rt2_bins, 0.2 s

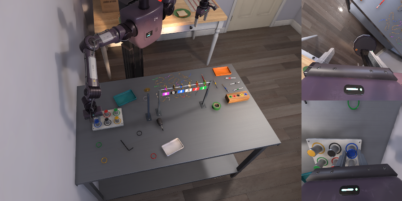R 314 -710 916, 0 0 -100, -48 -88 0, 34. L 331 330 1168, 0 0 -100, 0 -100 0, 110. Base. Camera 1053 -962 2068, -42 43 -80, 72 70 0

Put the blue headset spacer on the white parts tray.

0 128 128 134 128 128 128 200 128 128 128 128 128 128 0 128 128 128
